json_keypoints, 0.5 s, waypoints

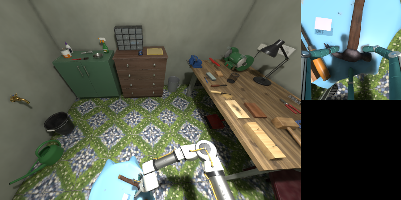R 605 -6 448, 13 24 -96, 36 -91 -18, 74, tips 0 -44 200, 38 22 200, -37 21 199. Base. Head -30 46. Camera 521 -45 1471, 60 -34 -72, -50 -87 0
{"arm": {"points": [589.5, -34.3, 563.1, 587.7, 37.3, 456.0, 622.0, -48.6, 439.2], "thumb": [0.0, -43.6, 199.5], "index": [37.6, 22.0, 199.5], "middle": [-37.4, 21.4, 199.4]}, "base": [0.0, 0.0, 0.000], "head": [-0.523, 0.803]}

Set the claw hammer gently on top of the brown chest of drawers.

{"arm": {"points": [590.9, -31.5, 551.3, 589.6, 40.6, 444.4, 624.4, -45.7, 427.6], "thumb": [0.0, -44.3, 199.7], "index": [37.7, 22.2, 199.5], "middle": [-37.7, 21.5, 199.4]}, "base": [0.1, 0.0, 0.000]}
